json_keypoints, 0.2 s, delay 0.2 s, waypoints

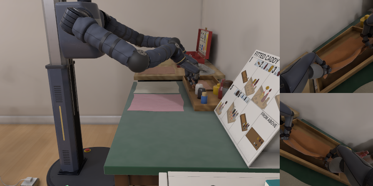R 601 0 801, 1 12 -99, 100 -5 0, 0, tips 18 50 122, 18 64 124, 6 45 62, -10 43 56, -22 42 51. L 618 176 801, -1 -12 -99, -100 5 0, 0, tips 14 -45 125, 24 -46 124, 6 -57 127, -11 -43 56, -22 -42 51. Base. Camera 453 -1313 1150, -10 95 -29, 100 9 -3
{"right": {"points": [599.8, -14.6, 919.7, 590.6, 0.3, 800.6, 610.5, -0.7, 800.6], "thumb": [18.4, 50.1, 121.8], "index": [17.9, 63.9, 124.1], "middle": [6.1, 45.4, 62.5], "ring": [-10.2, 43.3, 56.0], "little": [-21.8, 41.9, 51.0]}, "left": {"points": [618.7, 190.6, 920.5, 607.8, 176.5, 801.4, 627.7, 175.5, 801.4], "thumb": [13.9, -45.1, 124.9], "index": [23.5, -45.5, 124.1], "middle": [6.4, -56.9, 127.2], "ring": [-10.6, -43.2, 56.0], "little": [-22.0, -42.0, 51.0]}, "base": [0.0, 0.0, 0.000]}

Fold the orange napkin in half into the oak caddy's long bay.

{"right": {"points": [598.5, -14.8, 919.9, 589.1, -0.2, 800.8, 609.1, -1.1, 800.8], "thumb": [18.6, 68.5, 111.9], "index": [18.9, 43.6, 116.0], "middle": [6.1, 45.5, 62.4], "ring": [-10.3, 43.5, 55.6], "little": [-21.2, 41.1, 51.7]}, "left": {"points": [618.8, 191.2, 920.4, 607.8, 177.1, 801.3, 627.7, 176.0, 801.3], "thumb": [17.7, -68.5, 115.0], "index": [20.1, -37.1, 120.6], "middle": [5.3, -41.4, 119.5], "ring": [-10.8, -43.3, 56.0], "little": [-21.4, -42.0, 51.1]}, "base": [0.0, 0.0, -0.001]}
